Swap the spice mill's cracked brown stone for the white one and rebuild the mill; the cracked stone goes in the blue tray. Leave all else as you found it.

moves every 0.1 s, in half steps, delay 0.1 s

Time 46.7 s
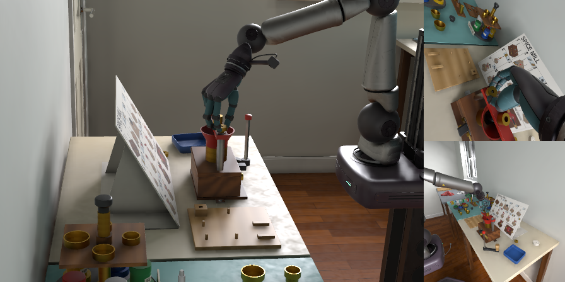C520 R514645677500600500430500428019t516530624i524565625m505563624r490543556l478542551e614565711

R486498497t500509498i500495499m499496499
R472498495t500499500i500501500m499501500
R457500492t500498500i500504500m499503500
R451500485t499499499i500507500m499507500
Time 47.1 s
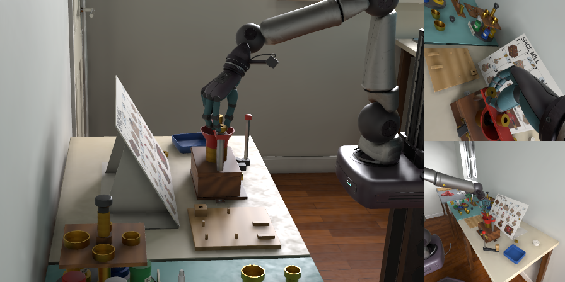C520 R512645677501600500430500428026t517523625i524565625m505563624r490543556l478542551e610566710

R458500474t499500498m500507500r500498503l501498502
R472500463t500504499i500503501m501506501r500499503l500499503
R492498459t502506499i500502500m502504501r500498506l501498506
R510498459t504507500i500501500r500500504l500499504
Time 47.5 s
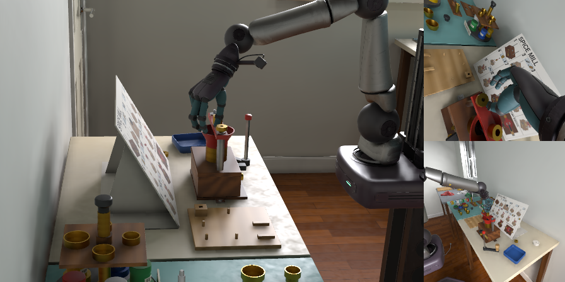C520 R505645673501600500430500428039t511517624i524571625m505571625r490542559l478540553e605567707

R529498469t506506500
R542500482t507502500r500500502l500500502
R544500502500502500500t507499501r500500502
R540500520t506496501r500500502l501500502
